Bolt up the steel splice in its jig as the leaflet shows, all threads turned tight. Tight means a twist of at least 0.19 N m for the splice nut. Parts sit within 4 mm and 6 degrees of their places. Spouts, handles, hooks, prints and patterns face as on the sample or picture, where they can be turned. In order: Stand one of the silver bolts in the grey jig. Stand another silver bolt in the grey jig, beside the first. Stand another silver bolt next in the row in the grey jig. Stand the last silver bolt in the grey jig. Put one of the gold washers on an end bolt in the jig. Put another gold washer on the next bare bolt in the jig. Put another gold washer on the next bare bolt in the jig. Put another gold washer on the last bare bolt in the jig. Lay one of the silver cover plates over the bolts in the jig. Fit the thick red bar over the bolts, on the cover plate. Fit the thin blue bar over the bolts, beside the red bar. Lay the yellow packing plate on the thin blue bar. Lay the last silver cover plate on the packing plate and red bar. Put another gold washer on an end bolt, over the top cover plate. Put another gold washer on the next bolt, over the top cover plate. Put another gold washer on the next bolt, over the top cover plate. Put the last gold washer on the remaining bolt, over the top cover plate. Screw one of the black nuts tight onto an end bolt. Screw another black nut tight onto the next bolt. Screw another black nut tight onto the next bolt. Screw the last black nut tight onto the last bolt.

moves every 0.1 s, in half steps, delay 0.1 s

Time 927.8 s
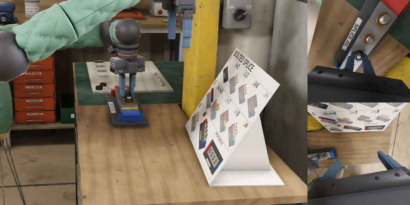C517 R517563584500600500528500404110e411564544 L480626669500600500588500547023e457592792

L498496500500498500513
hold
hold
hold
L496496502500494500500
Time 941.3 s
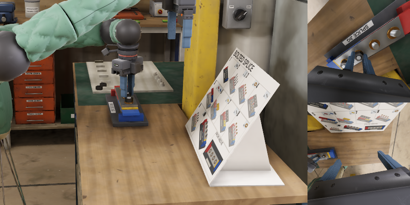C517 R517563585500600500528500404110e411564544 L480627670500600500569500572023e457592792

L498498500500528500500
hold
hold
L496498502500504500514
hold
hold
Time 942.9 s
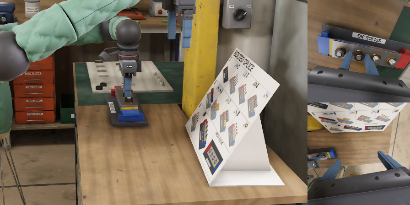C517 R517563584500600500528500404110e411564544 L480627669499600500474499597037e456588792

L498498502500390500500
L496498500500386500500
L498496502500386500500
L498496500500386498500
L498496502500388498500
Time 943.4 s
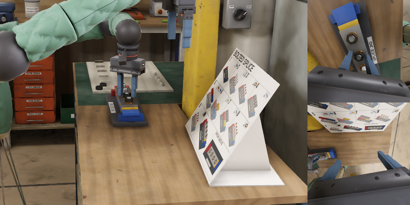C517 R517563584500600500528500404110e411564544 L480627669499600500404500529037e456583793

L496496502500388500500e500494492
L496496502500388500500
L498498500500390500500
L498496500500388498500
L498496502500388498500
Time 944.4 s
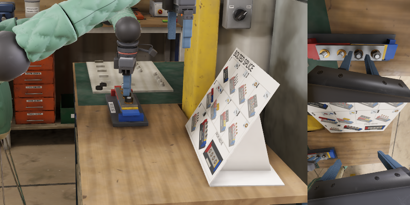C517 R517563584500600500528500404110e411564544 L480623670500600500496500400037e453570793

L471460573500474500500
L466482595500468500500
L462500601500464500500
L462510603500462500500
L460512603500462500500
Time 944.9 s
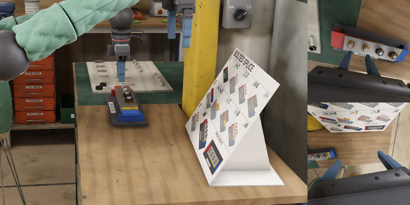C517 R517563585500600500528500404110e411563544 L472618690501600500523500403040e447564811

L462510601500464502500
L462508603500464502500
L462508603500462500500
L460510605500462500500
L460510607500462502500
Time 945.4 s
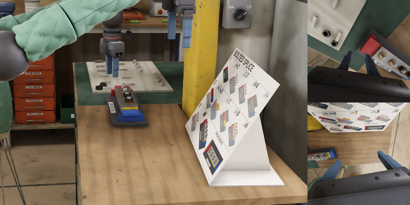C517 R517563584500600500528500404110e411564544 L463621717501600500554499416040e436564838

L460510603500462502500
L462510599502464500500
L464512595502466500500
L475518568500476502500e459510551
L485520538500486502500e480512526
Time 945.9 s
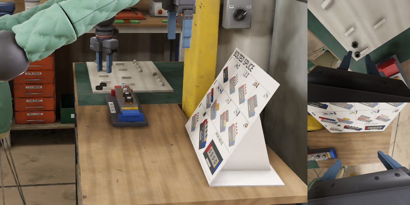C517 R517563585500600500528500404110e411564544 L453625743500600500578500438040e420565863

L492514516
hold
hold
hold
L496514502
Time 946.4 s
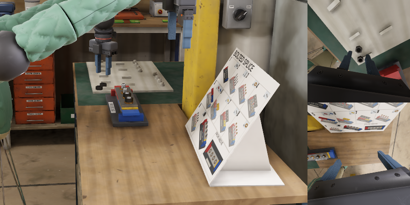C517 R517563584500600500528500404110e411564544 L453627746499600500581501441040e416566867

L498534502
L498548502500498498500
L498548502
L496538502
L496522500
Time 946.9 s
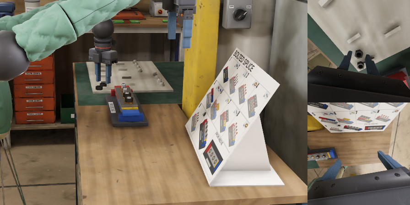C517 R517563585500600500528500404110e412564544 L452638746500600500581500442040e418571867

L498508500
hold
hold
L496498502500500500460
hold
hold
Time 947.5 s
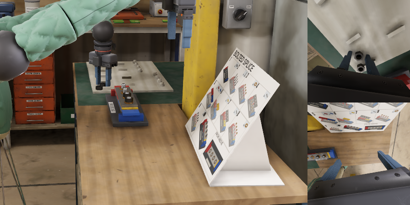C517 R517563584500600500528500404110e411564544 L452640746500600500581500441040e419573867

hold
hold
hold
L500470500
L502442494
L509430470500494500500
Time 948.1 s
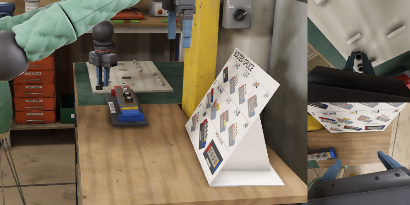C517 R517563585500600500528500404110e411564544 L452638746500600500581500441023e418572867

L519438444500486500500e537460439
L531454419500482500500e553462419
L536470405500478500500e560472407
L536478401500478500500e560480401
L536480403498478498500e554482401
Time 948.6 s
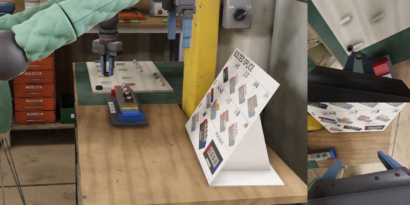C517 R517563584500600500528500404110e411564544 L459625730500600501588501452023e427561851

L536478403498478498500
L536476403498478498500
L538478399500476498500
L538478401500476498500
L536480403500478500500
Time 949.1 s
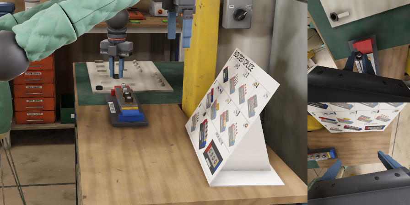C517 R517563585500600500528500404110e411564544 L470619703500600501596500471023e439555825

L534484409498480500500
L523498436498486498500
L511508464500490498500
L504506486
hold
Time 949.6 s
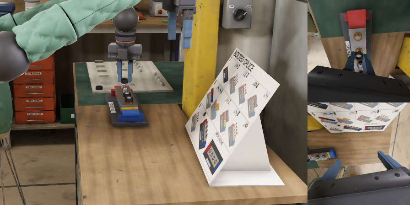C517 R517563584500600500528500404110e412564544 L477618683500600501599500487023e444553805

hold
hold
L498504500498498500500
L498510500498496500500
L498512502500494500500
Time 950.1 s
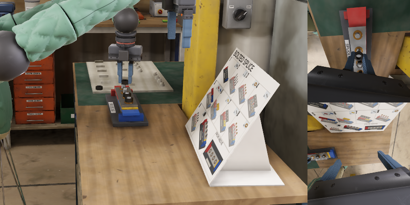C517 R517563584500600500528500404110e411564544 L478619683500600500599500488023e445553805

L498512502
L498516500
L498516500
L496510502
hold
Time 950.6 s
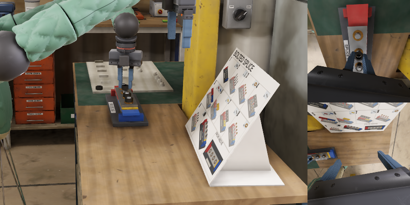C517 R517563584500600500528500404110e411564544 L478624683500600501600500490023e446555804

hold
L498500500500544500500
L498500500500590500500
L498500502498610500500
L498500502498612500500
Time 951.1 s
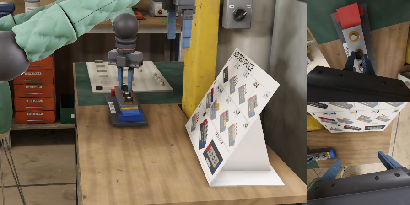C517 R517563584500600500528500404110e411564544 L478624683500600501592500460023e447558805

L498500502500614500500
L496500500500616498500
L496500500500614498500
L498500500498612500500
L498500502500612500500
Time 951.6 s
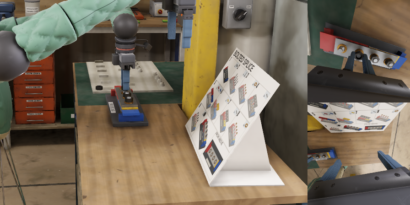C517 R517563584500600500528500404110e411564544 L478624683501600500514500401023e450569806

L498500502500616500500
L498500502500614500500
L498500502500612500500
L498500502500612500500
L498500500500614500500
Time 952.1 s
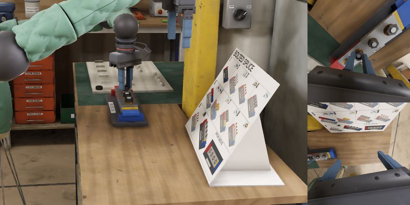C517 R517563584500600500528500404110e411564544 L478624683500600500423500436023e452577806

L498500500500612500500
L498500502500614500500
L498500502500614500500
L498500502500612500500
L498500500500614500500
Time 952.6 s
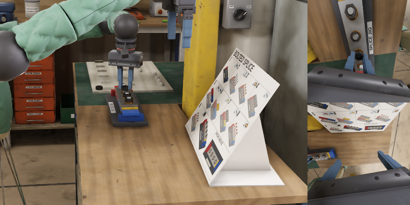C517 R517563584500600500528500404110e411564544 L478624683500600500405500532023e454584806

L498500500500612500500
L498500500500614500500
L498498502500614500500
L498498502500614500500
L498498502500614500500
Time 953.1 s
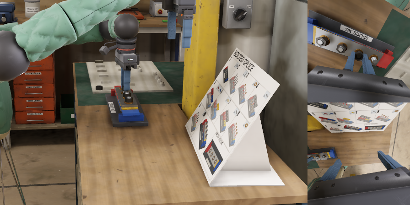C517 R517563585500600500528500404110e411564544 L478624683500600500478500598023e455590805

L498498500500614498500
L498498500500612498500
L498498500500612500500
L498498500500606500500
L498498500500566498500
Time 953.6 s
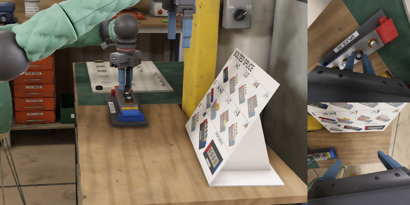C517 R517563585500600500528500404110e411564544 L478624683500600500573500569023e455594804

hold
hold
L498498502498500500500
hold
hold
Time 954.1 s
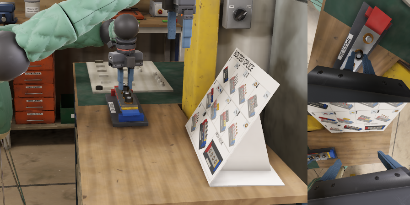C517 R517563584500600500528500404110e411564544 L478624683500600500590500544023e455595804

L498498500500498498513
hold
L498498500500500500500
hold
L496496502500492500500
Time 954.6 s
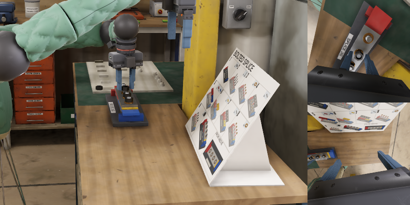C517 R517563584500600500528500404110e411564544 L478625683500600500589500545036e455595804

L496496502500454500500
L496496502500414500500
L498498502500394500500
L498498502500390498500
L498498500500388498500
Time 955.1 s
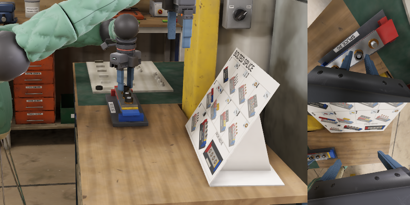C517 R517563584500600500528500404110e411564544 L478624683499600500556500583036e455593804

L496496500498388500500
L498496502498390500500
L498496502500390500500
L496496500500392500500
L496498500500388500500
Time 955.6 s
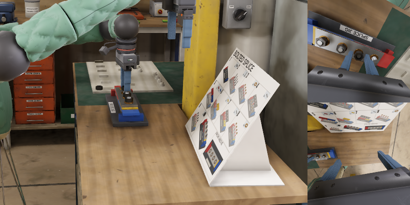C517 R517563585500600500528500404110e411564544 L478624683500600500461500592036e454589805

L498496502500388500500
L498496502500388500500
L498496502500390500500
L496498500500392498500
L498496500500388498500
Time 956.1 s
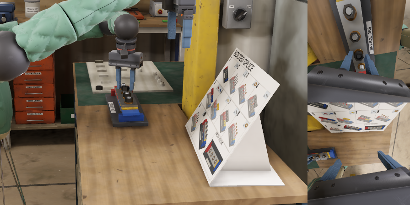C517 R517563584500600500528500404110e411564544 L478625683500600500401500516036e453584806

L498496502498390500500
L498496502498388500500
L496498502500392500500
L496496502500390500500
L498498502500388500500
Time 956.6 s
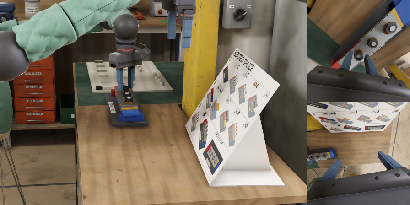C517 R517563585500600500528500404110e411564544 L478624683500600500434500425036e452577807

L498496502500388500500
L498496502500390500500
L498496500500390500500
L496496500500388500500
L496498502500390500500
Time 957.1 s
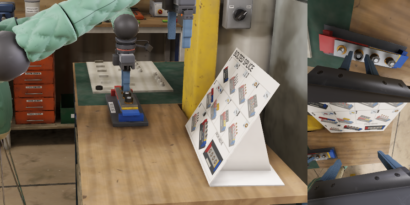C517 R517563584500600500528500404110e411564544 L478624683500600500529500404036e450569806

L498496502500398500500
L498496502500434500500
hold
hold
L498498502500500500464
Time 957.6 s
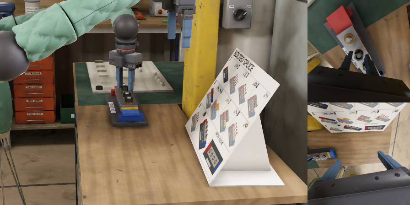C517 R517563584500600500528500404110e411564544 L478624683500600500584500445036e448562806

hold
hold
hold
L496496500500508500500
L496496500500544500500
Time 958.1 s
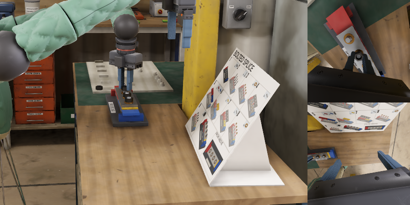C517 R517563584500600500528500404110e411564544 L478625683500600500584500445023e448562806

L498496500500586500500
L498496500500608500500
L496496500498612500500
L496496500498612500500
L496496500500612500500
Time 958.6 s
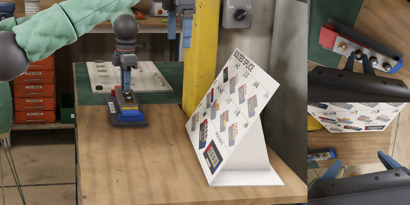C517 R517563584500600500528500404110e411564544 L478625683500600500528500404023e450569806

L496496500500612500500
L498496500498610500500
L498496502498610500500
L498496500500612500500
L496496500500610500500
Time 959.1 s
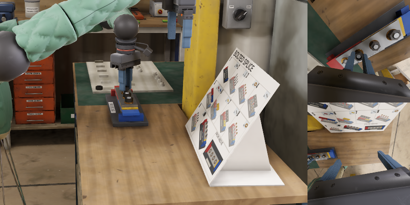C517 R517563584500600500528500404110e411564544 L478625683500600500433500426023e452578807

L496496500500610500500
L498496502498612500500
L498496502500612500500
L498496500500610500500
L498496500500608500500
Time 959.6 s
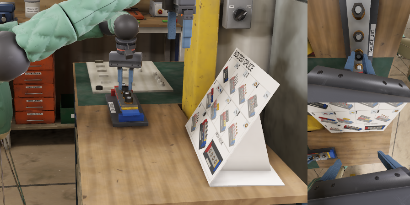C517 R517563584500600500528500404110e411564544 L478625683500600500402500517023e454585806

L498496500500610500500
L498496502500610500500
L498496502500610500500
L498496502500610500500
L498496500500612500500
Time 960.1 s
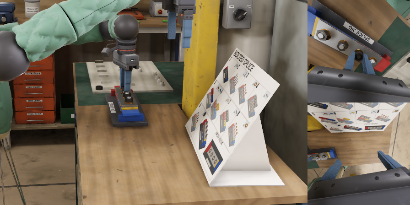C517 R517563584500600500528500404110e411564544 L478625683500600500461500592023e454590805

L498496500500612500500
L498496500500610500500
L498496502498612500500
L498496502498612500500
L498496500500602498500
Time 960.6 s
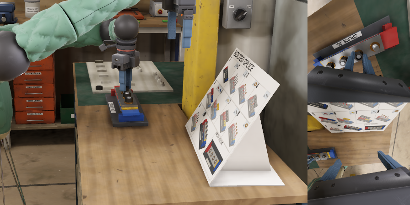C517 R517563585500600500528500404110e411564544 L478625683499600500557500582023e455594804

L498496500500564498500
L498496500500526500500
hold
hold
L498496500498500498513
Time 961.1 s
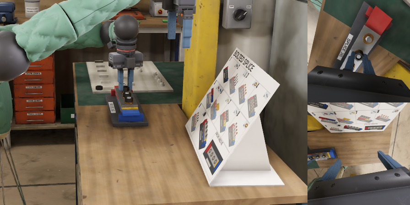C517 R517563585500600500528500404110e411564544 L478625683500600501589500545023e455596804

hold
hold
hold
L496498502500492500500
L496496502500454500500
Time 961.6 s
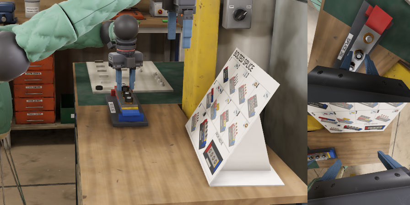C517 R517563584500600500528500404110e411564544 L478625683500600500589500545036e455596804

L498496502500414500500
L498496502500396500500
L496498502500390500500
L496498502500390500500
L498498502500388500500
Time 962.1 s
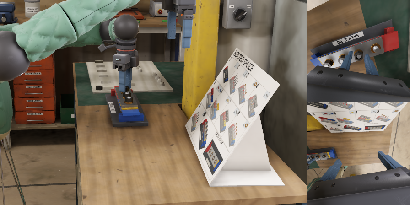C517 R517563584500600500528500404110e411564544 L478625683500600500529500596036e455593805

L498496500498388500500
L498496500498390500500
L496496500500392500500
L496498502500390500500
L496496502500390500500
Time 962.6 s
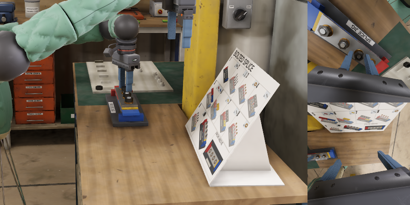C517 R517563585500600500528500404110e411564544 L478625683500600500435500576036e454589805

L498496502500388500500
L498496500500388500500
L498498500500388500500
L498496502500390498500
L498496502500390498500
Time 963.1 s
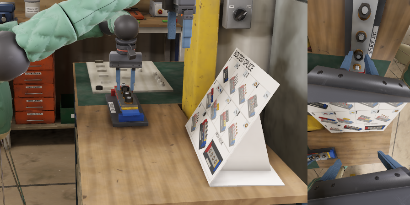C517 R517563584500600500528500404110e411564544 L478625683500600500401500484036e453584806

L496496502500392500500
L498498502498390500500
L498496500498390500500
L498496502500390500500
L498496502500388500500
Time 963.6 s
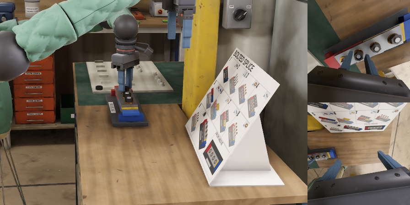C517 R517563585500600500528500404110e411564544 L478625683500600499460500409036e452577807

L496496502500390500500
L496498502500392500500
L498498500500390500500
L498496500500388500500
L498496502500398500500e494470486
